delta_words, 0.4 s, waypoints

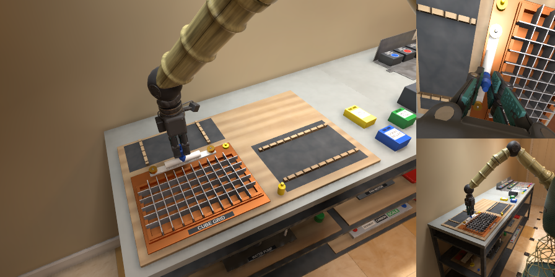R -137 544 551, 0 100 0, 32 0 -95, 19. Base. Camera 1490, -6 68 73, 100 9 0

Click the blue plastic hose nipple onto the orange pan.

R down 9 tipaway 0 close 19 B500500500
